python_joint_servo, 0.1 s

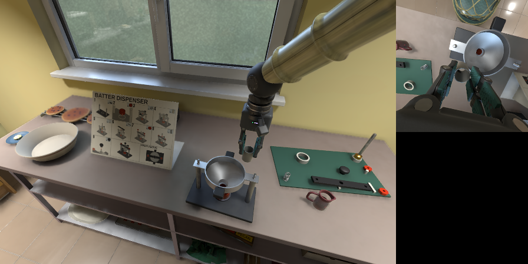R joints 151 4 33 115 -27 -45 48, 605 21 241, 0 -1 -100, -1 100 -1, 31. Torso joints 603. Base. Camera 131 29 663, 73 26 -63, 34 -94 0
arm.servo_j([2.631, 0.065, 0.581, 2.007, -0.474, -0.784, 0.835])
arm.gripper.move(0.031)
torso.move(0.603)
base.move(0.000, 0.000, 0.000)

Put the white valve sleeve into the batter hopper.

arm.servo_j([2.651, 0.014, 0.638, 2.033, -0.435, -0.762, 0.889])
arm.gripper.move(0.000)
